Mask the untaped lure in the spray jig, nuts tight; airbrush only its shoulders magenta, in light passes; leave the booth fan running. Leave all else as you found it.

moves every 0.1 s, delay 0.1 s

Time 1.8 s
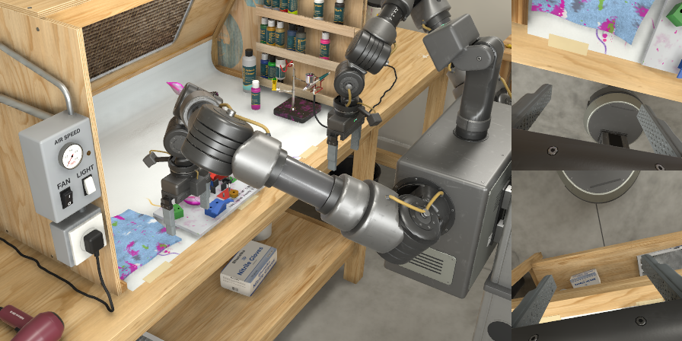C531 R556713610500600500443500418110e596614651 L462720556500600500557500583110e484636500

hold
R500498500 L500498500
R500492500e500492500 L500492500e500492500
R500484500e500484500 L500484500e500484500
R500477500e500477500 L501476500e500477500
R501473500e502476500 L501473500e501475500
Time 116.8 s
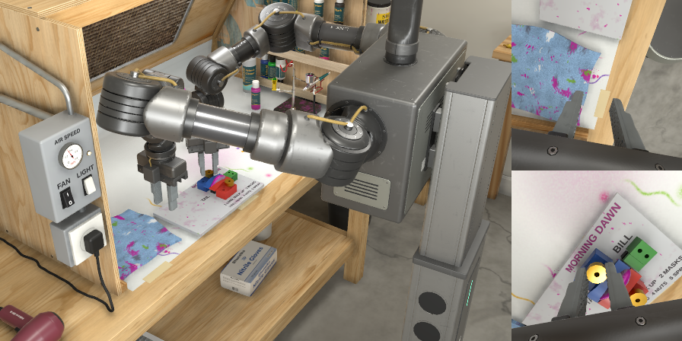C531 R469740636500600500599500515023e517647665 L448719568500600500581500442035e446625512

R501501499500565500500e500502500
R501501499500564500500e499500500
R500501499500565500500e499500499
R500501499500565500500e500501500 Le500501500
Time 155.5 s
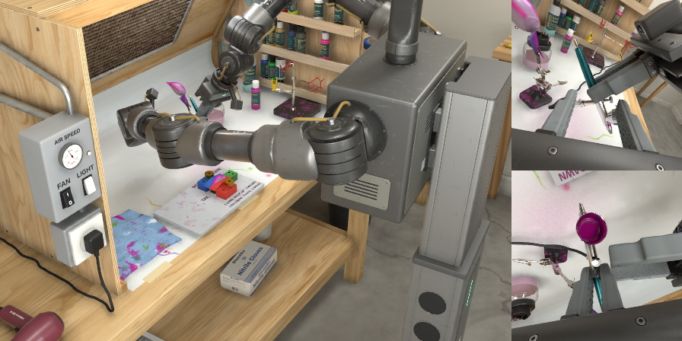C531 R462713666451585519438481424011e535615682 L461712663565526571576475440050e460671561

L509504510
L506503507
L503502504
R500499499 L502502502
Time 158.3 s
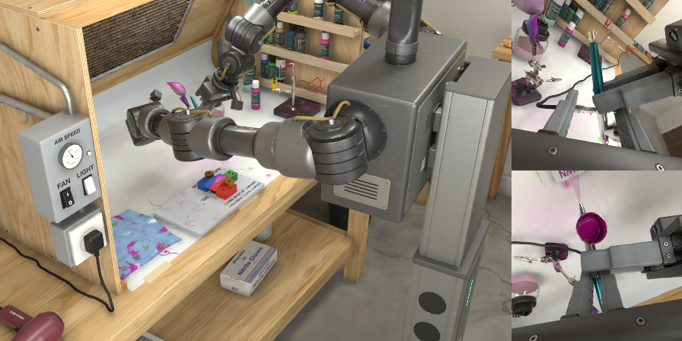C531 R462712666451584521437482424011e534615682 L465714667567525570573458445048e466672570

hold
hold
hold
hold
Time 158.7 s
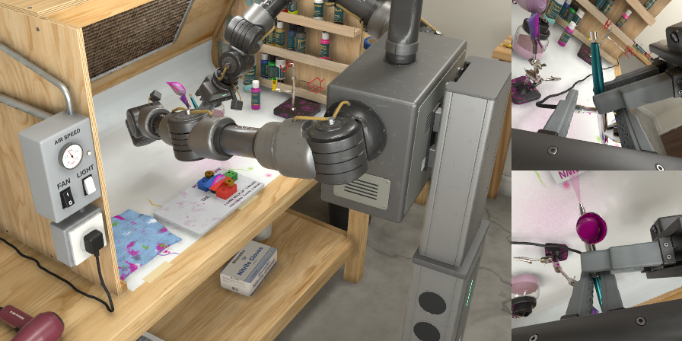C531 R462712666451584521437482424011e534615682 L465715667567525570573457446048e467672570

hold
R501496488 L493501498
R499496484 L490501494
R496496481 L488501491
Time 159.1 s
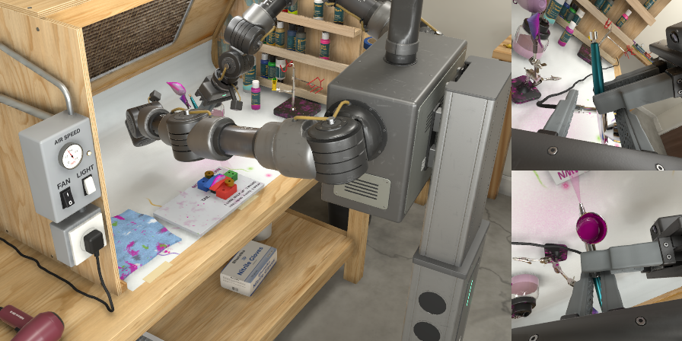C531 R461712666451584521437482425011e534615681 L464714666567525570573457446048e466672569

R496497480 L487502490
R496497481 L487502491
R496497482 L488502491
R497497482 L488502492
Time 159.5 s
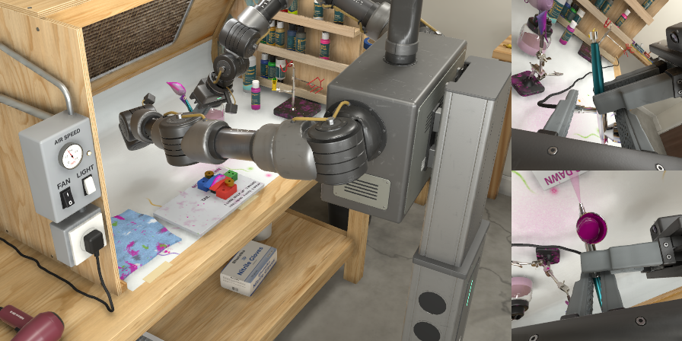C531 R458712660451584521437482424011e530615676 L461714661567525570573457446048e462672564

R496497481 L488502491
R496497481 L487502491
R496497481 L487502491
R497497481 L488502491
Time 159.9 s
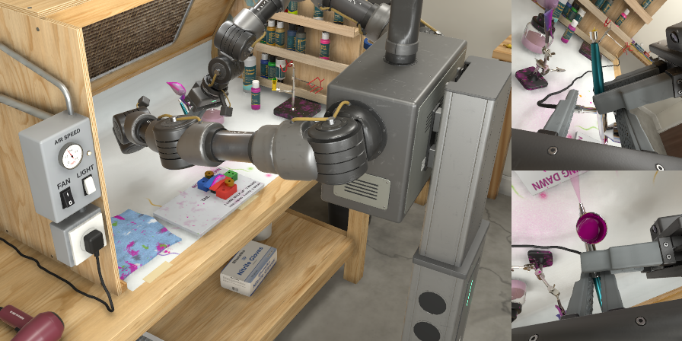C531 R455712657451584521437482424011e528616673 L458714657567525570573458446048e460672561

R497497481 L488502491
R496496481 L488502491
R496497481 L488502491
R496497481 L488502491
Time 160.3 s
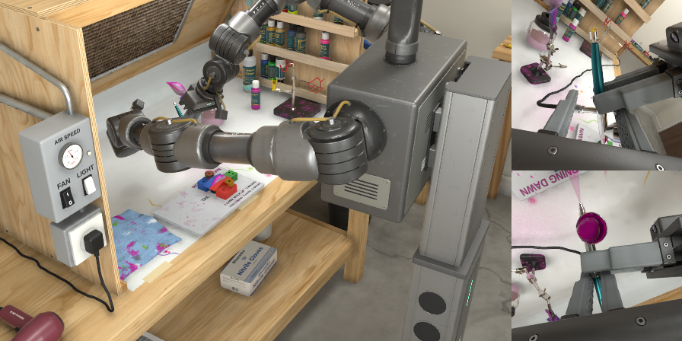C531 R452712652451584521437482425011e525616669 L455714653567525570573457446048e458672558

R496497482 L488502492
R496497482 L488502492
R496497482 L488502491
R496496481 L488502491
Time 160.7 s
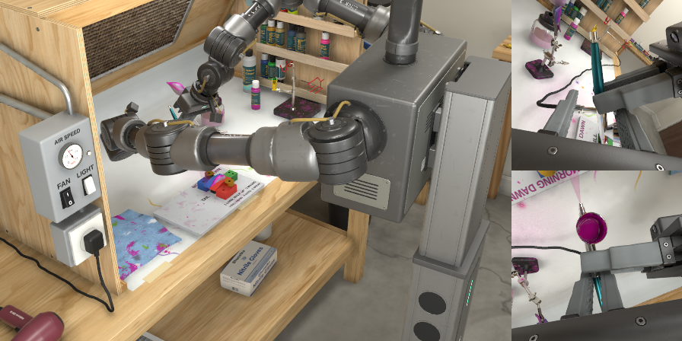C531 R448712647451585521437482424011e522618664 L451714648567525570573458446048e456671554

R498497482 L489502492
R503497490 L494502500
R508497498 L500502508
R512496504 L503501514
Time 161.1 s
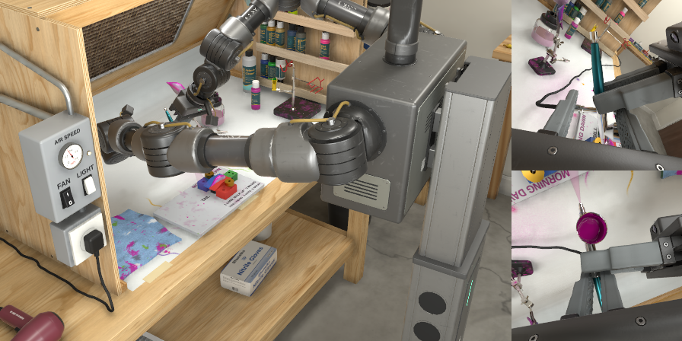C531 R447712646451584521437482424011e521618663 L450714647567525570573458446048e455671553

R513497505 L504502515
R512497504 L504502514
R512497503 L503502513
R511497503 L503502513
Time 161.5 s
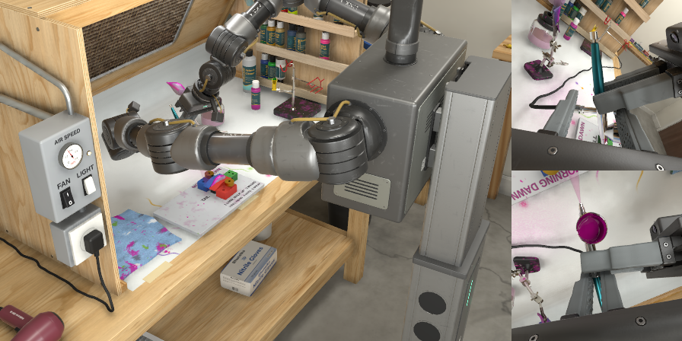C531 R450712650450584521437482424011e523617667 L453714651567525570573457446048e457671555

R512497504 L504502514
R512497504 L504502514
R512497504 L504502514
R512497504 L503502514
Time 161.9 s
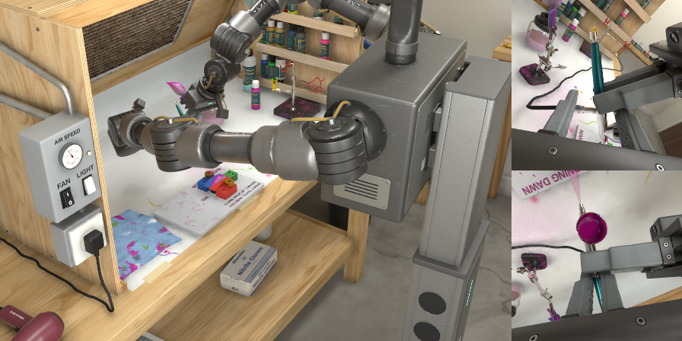C531 R453712654450584521437482424011e526617671 L456714655567525570573457446048e459672558

R512497504 L503502513
R512497504 L503502514
R512497504 L504502514
R512497504 L503502514
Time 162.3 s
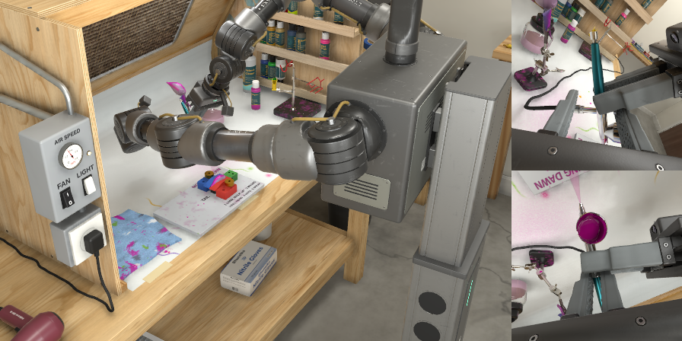C531 R456712658450584521437482424011e529616675 L459714659567525570573457446048e461672562

R512497504e509493507 L504502514
R512497504 L504502514
R512497504 L503502514
R512497504 L503502514
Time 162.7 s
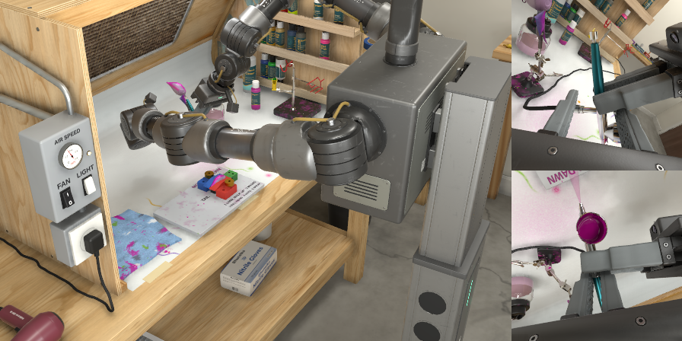C531 R460712663450584521437482424011e532615679 L463714664567525570573457446048e464672567

R512497503 L503502513
R509497500 L501502510
hold
hold
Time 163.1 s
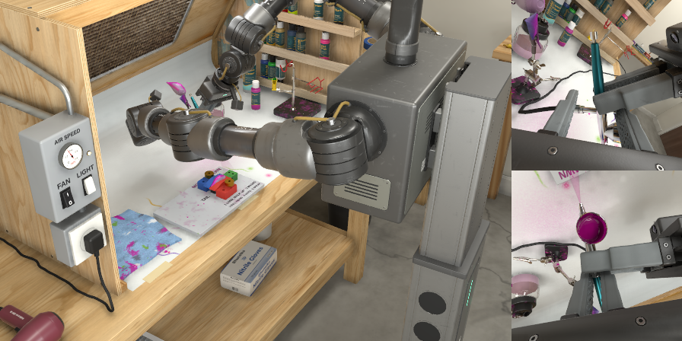C531 R462712666450584521437482424011e534615681 L465714667567525570573457446048e466672569

L495502502
hold
hold
hold
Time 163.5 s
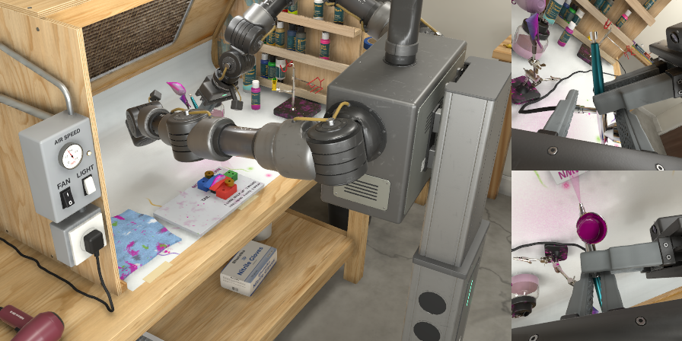C531 R462712666450584521437482424011e535615681 L465714667567525570573457446048e466672569

R501497488 L492502498
R497497483 L488502493
R495497480 L486502489
R495497479 L486502489
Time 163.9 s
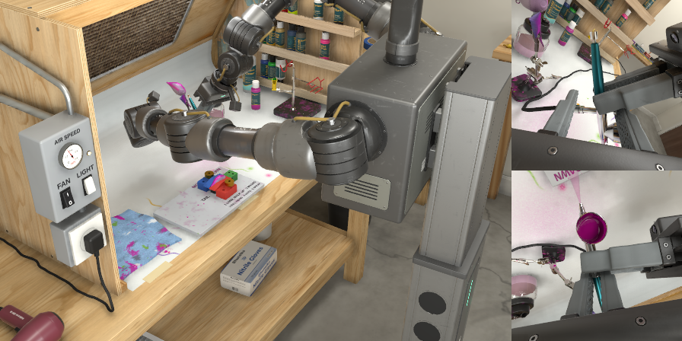C531 R460712664450584521437482424011e533615680 L463714665567525570573457446048e465672568

R495497480 L486502489
R496497480 L486502490
R496497480 L487502490
R496497480 L487502490
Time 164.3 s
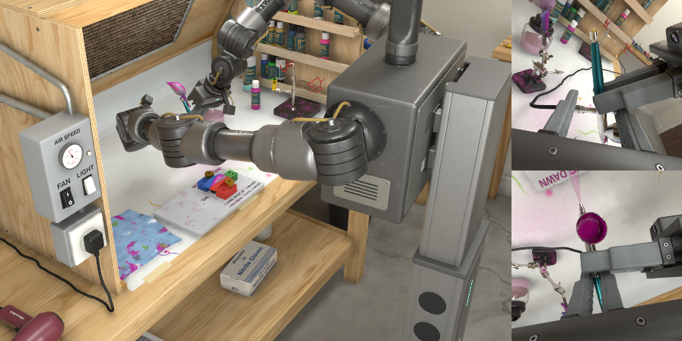C531 R457712659450584521437482425011e530615676 L460714660567525570573457446048e462672563

R495497479 L486502489
R495497479 L486502489
R496497480 L486502490
R496497480 L486502490
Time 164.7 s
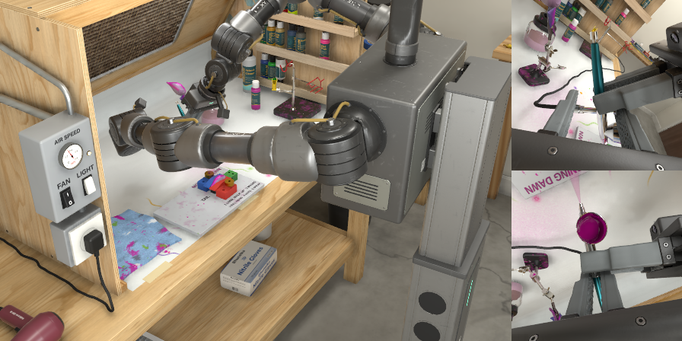C531 R453712653451584521437482425011e525616670 L456714654567525570573457446048e458672558

R496497480 L486502490
R496497479 L486502489
R495497479 L486501489
R496497479 L486501490
